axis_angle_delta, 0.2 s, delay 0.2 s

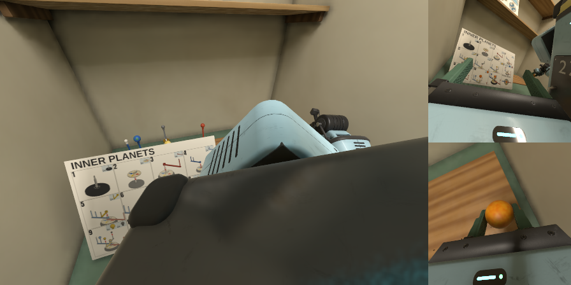R -153 -735 129, 17 -62 -76, -96 -29 2, 52. L 289 -2 181, 15 -94 29, -98 -10 18, 110. Base. Head -80 37. Camera 118 -86 551, 14 -79 -59, -98 -18 0

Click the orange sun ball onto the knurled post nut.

right position: 8.4 1.7 4.6; rotation: 0.00 0.02 1.00 11.1; gripper: 4.3
left position: 0.0 0.0 0.0
base: 0.0 0.0 0.0
